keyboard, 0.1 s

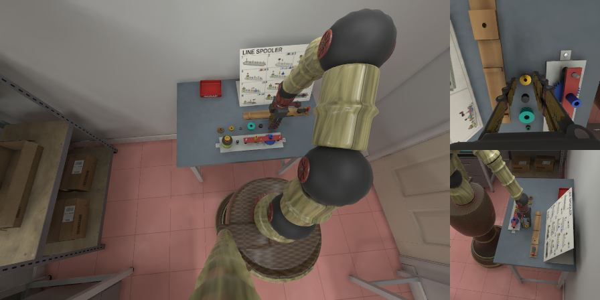R 259 865 493, 0 100 0, 9 0 -100, 37. Camera 900, 0 93 36, 100 0 0

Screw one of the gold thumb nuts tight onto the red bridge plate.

> f3 x1
